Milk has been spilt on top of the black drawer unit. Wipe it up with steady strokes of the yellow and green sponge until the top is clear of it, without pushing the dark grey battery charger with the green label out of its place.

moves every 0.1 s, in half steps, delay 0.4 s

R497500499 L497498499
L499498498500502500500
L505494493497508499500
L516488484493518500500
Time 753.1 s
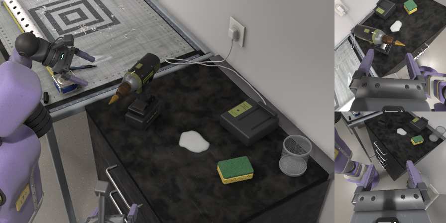C544 R470723409512546588598483495068e416731367 L441729530583555504481536409068e380750549

L528480472488530500500
L537472460485540497500
L547464450479548496500
R496498500 L557456442473554497500
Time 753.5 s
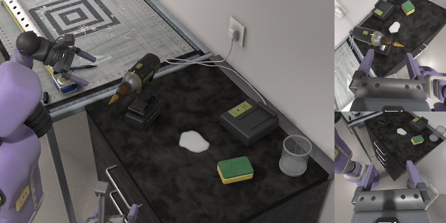C544 R470723409512546588598483495068e416731367 L444727527583555494472533410068e382749550

L563450434466558497500
L574446428460558498500
L586442425456554500500
L600446422453546502500
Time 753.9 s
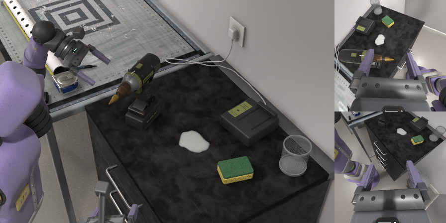C544 R470723409512546588598483495068e416731367 L456719516574549454440518422068e395744554

L614456418452534505500
L629472415454522508500
L641492412459510510500e608474443
L648514413468498512500e599474432
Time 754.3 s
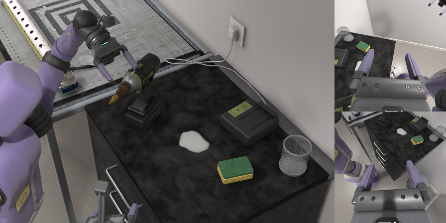C544 R470723410512546588598483495068e416731367 L474708502551531420416498446068e416737553

L646534414476486511500e593478421
L641552417486476508500e582486414
L632564424498468504500e572492408
L614568434506464499500e560496408
